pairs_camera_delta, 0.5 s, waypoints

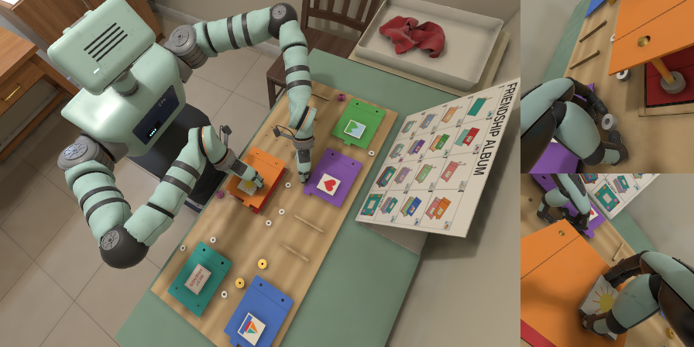R -30 19 740, 13 36 92, 84 45 -30, 51, tips 12 10 104, 18 74 106, 3 74 105. L 138 -3 808, 12 36 93, -11 -92 37, 15, tips 14 -20 90, 14 -58 91, 5 -37 62. Base. Camera 1551, -13 -36 -93

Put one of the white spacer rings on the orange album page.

R: position x=+1 y=+2 z=+4 rotation rx=+0.6 ry=-0.1 rz=+0.5 grip=-14 thumb thumb_x=-1 thumb_y=+14 thumb_z=-2 index index_x=+0 index_y=-7 index_z=+0 middle middle_x=+0 middle_y=-10 middle_z=-1 | L: position x=+1 y=+0 z=+0 rotation rx=+0.1 ry=+0.0 rz=+0.0 grip=-7 thumb thumb_x=+1 thumb_y=-5 thumb_z=+0 index index_x=+1 index_y=+5 index_z=+0 middle middle_x=+0 middle_y=+0 middle_z=-1 | base forward=+0 left=+0 turn_left=+0.0
